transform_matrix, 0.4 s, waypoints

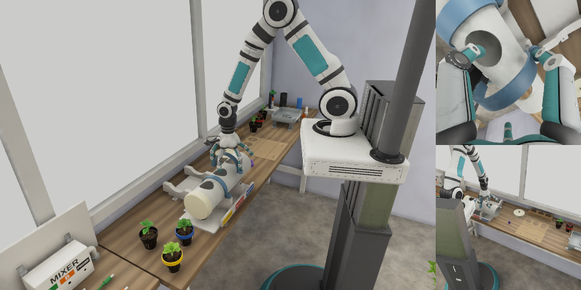R 463 -83 166, -1 -1 -100, -31 -95 1, 158, tips 0 -73 147, 66 -18 148, 69 95 129, -70 94 130, -64 -17 148. Base. Camera 256 979 785, 21 -87 -44, -98 -22 -3
matrix: 0.950 -0.312 -0.005 0.463 -0.312 -0.950 -0.006 -0.083 -0.003 0.007 -1.000 0.166; gripper: 0.158; thumb: 0.000 -0.073 0.147; index: 0.066 -0.018 0.148; middle: 0.069 0.095 0.129; ring: -0.070 0.094 0.130; little: -0.064 -0.017 0.148
base: 0.000 0.000 0.000

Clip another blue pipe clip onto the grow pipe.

matrix: 0.950 -0.311 -0.001 0.463 -0.311 -0.950 -0.003 -0.083 0.000 0.003 -1.000 0.142; index: 0.039 -0.015 0.147; middle: 0.070 0.095 0.129; ring: -0.069 0.094 0.130; little: -0.038 -0.015 0.147
